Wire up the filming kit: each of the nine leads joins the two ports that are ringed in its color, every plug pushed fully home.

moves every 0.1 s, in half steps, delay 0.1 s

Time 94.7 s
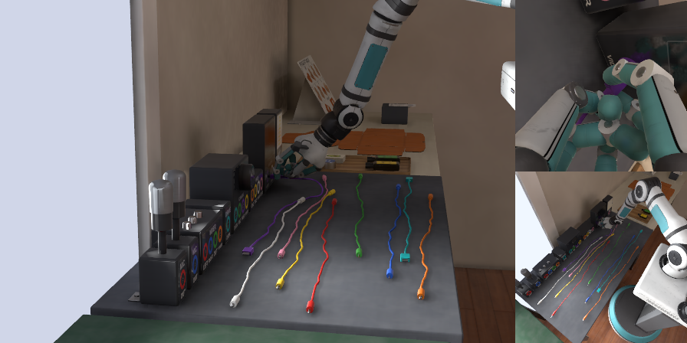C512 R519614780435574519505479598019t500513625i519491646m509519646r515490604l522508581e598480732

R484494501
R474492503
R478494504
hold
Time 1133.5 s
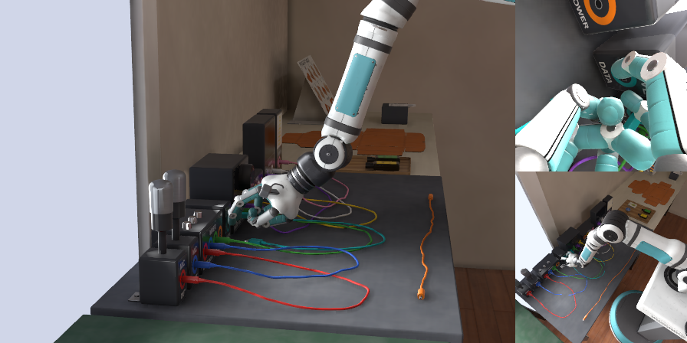C512 R495614664427567516502480598032t500518619i529490647m518525647r517487597l523507575e583479656

R526498497501500496500
R534498496501500494500
R538498497500500492500
R534498498500500492500
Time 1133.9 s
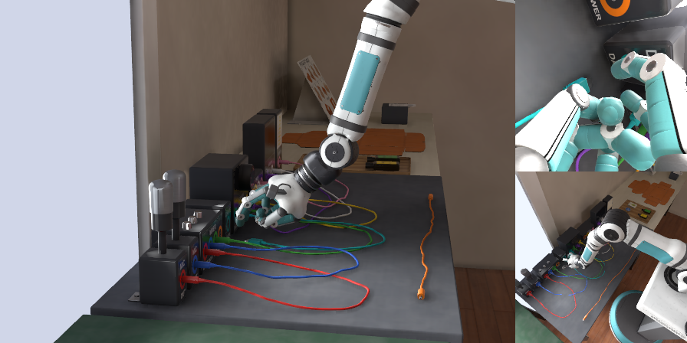C512 R501614663430570516501479598032t500518619i529491647m518525647r518487597l523507575e584476655

R530498496
R520498498499500496500
R506498501500500498500
hold
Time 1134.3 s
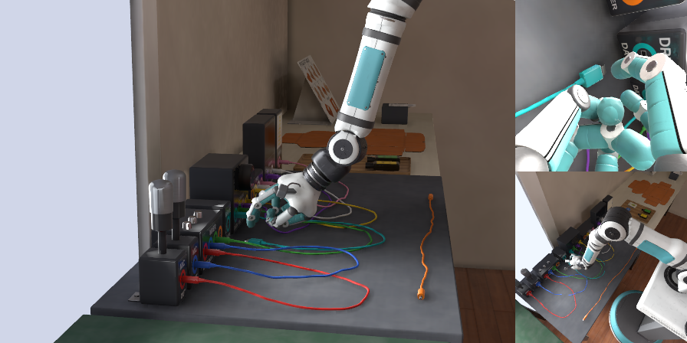C512 R505614662433572516501479598032t500519619i529491647m518525647r518487597l523507575e585474654

hold
R502496500i504499500m502503500
hold
hold
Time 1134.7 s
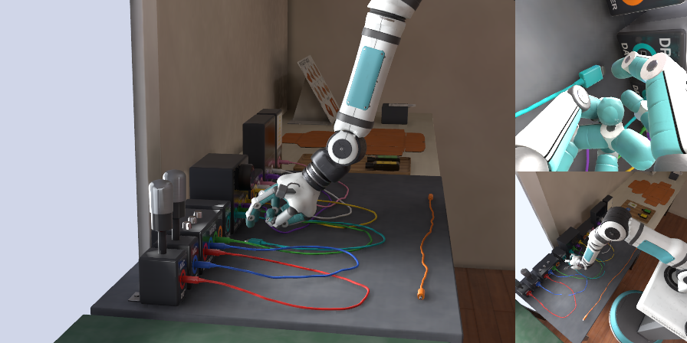C512 R505614662433572516501479598033t500519618i531490647m519526647r517487597l523507575e585474654

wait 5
R502498502
hold
hold
R506504497500506500500
R509510492500510498500
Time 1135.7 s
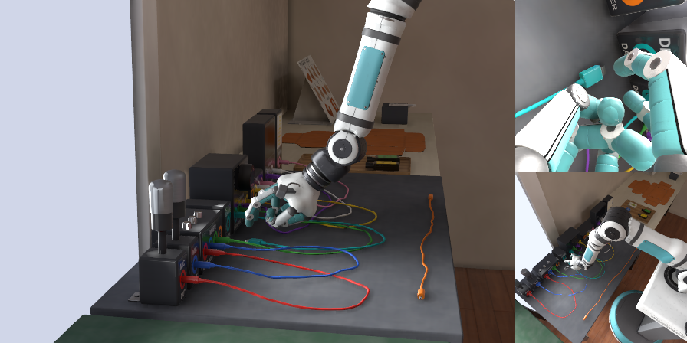C512 R505614662433572517501479598034t500518619i533489647m520528647r518487597l523507575e585474654

R512518488500514498500
R512522488500518498500
R510524490500516498500
R507522495500512498500
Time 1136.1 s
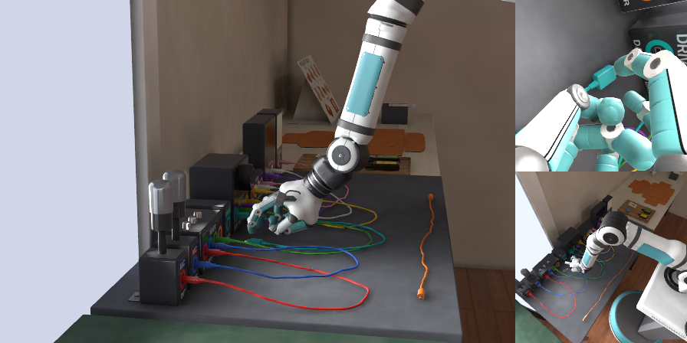C512 R507619659436573524512479597034t500518619i533489647m520528647r518487597l523508575e584478649

R506522499
R502518500
R502510502
hold
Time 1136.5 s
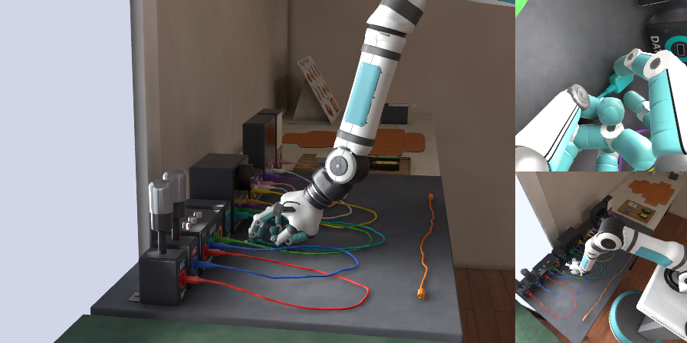C512 R508623659438574526515479596034t500519619i533489647m520528647r518487597l523508575e583482648

hold
Ri490503500m494491500
Ri488504500m493490500
hold
Ri490503498m494492498
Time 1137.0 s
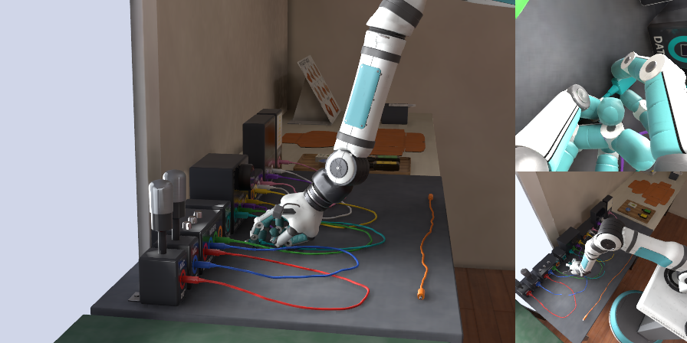C512 R507623659437574526515479596030t500519619i527491648m516523648r518487597l523508575e583482648

Ri487505496m492489496
Ri483506494m490486494
Ri482507492m490484492
Ri482508490m491482490
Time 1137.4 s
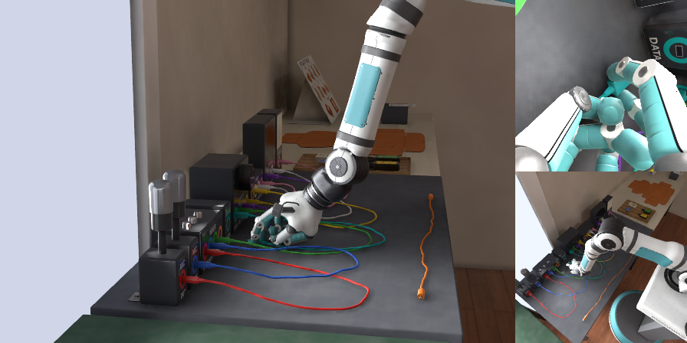C512 R507622659437573526516479596027t500519618i522491648m512520648r518487597l523508575e583482648

R508508500i485510491m494482490
hold
hold
hold
